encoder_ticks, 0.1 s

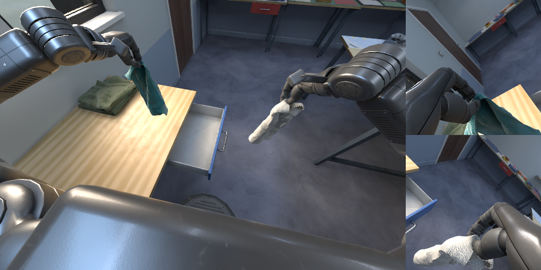R joints 65 51 -49 124 53 -89 49, 460 -191 1098, 10 2 -99, 98 17 11, 0, tips 5 41 122, 18 53 125, 4 59 127, -13 51 122, -28 50 109. L joints 86 80 -68 127 55 -64 53, 468 323 1168, 38 0 -93, -93 0 -38, 0, tips 17 -46 122, 16 -60 126, 4 -57 125, -13 -50 122, -28 -53 109. Torso joints 348. Base. Head 11 57. Camera 65 14 1426, 53 11 -84, 20 -98 0
2793,2631,1495,3463,2656,1030,2608,0,5,41,122,18,53,125,4,59,127,-13,51,122,-28,50,109,3031,2961,1271,3493,2679,1317,2647,0,17,-46,122,16,-60,126,4,-57,125,-13,-50,122,-28,-53,109,348,0,0,2048,2177,2693

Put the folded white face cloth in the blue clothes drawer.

2793,2631,1495,3463,2655,1029,2609,0,19,72,107,20,35,116,5,45,120,-12,45,119,-28,50,109,3031,2962,1271,3494,2679,1318,2647,0,20,-71,108,19,-37,117,5,-47,120,-13,-50,122,-28,-53,109,348,0,0,2100,2177,2693
